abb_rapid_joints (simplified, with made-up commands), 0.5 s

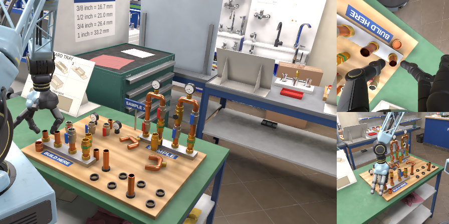R joints -41 47 20 107 -27 32 -59, 410 527 91, -2 -1 -100, -74 67 1, 39, tips 0 -32 176, 30 122 159, 0 31 178, -30 121 160. Torso joints 593. Base. Camera -1 -558 718, 65 63 -42, 72 -69 9
MoveAbsJ [-40.9,47.1,19.8,107.0,-27.1,31.7,-59.4], v10, fine, tool0;
g_MoveTo 39.4;
Set_thumb [0.0,-32.2,175.8];
Set_index [30.3,122.2,159.2];
Set_middle [0.0,30.5,178.2];
Set_ring [-30.3,121.3,160.1];
Set_torso [593.5];
Set_base [0.0,0.0,0.0];

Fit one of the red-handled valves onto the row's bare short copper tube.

MoveAbsJ [-35.6,48.1,22.9,98.4,-26.6,39.4,-67.7], v200, fine, tool0;
g_MoveTo 45.1;
Set_thumb [0.0,-35.2,175.3];
Set_index [30.3,125.9,155.5];
Set_middle [0.0,33.2,177.6];
Set_ring [-30.3,124.3,157.1];
Set_base [0.2,0.0,0.0];
